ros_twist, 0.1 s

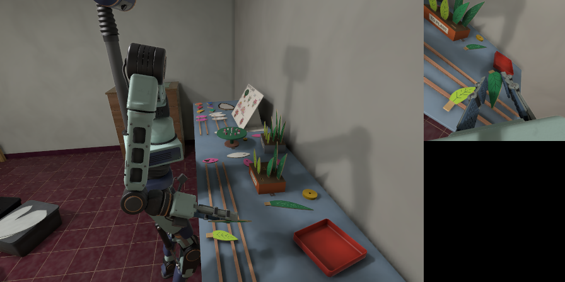R 129 -453 958, 87 -23 -43, 19 -66 73, 38. Base. Camera -93 -897 1460, 34 83 -43, 92 -40 -4

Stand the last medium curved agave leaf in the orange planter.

twist: {linear: {x: 0.117, y: 0.092, z: 0.102}, angular: {x: -1.30, y: 0.84, z: 1.00}}
gripper: {position: 0.032}
cmd_vel: {linear: {x: 0.000, y: 0.000}, angular: {z: 0.00}}
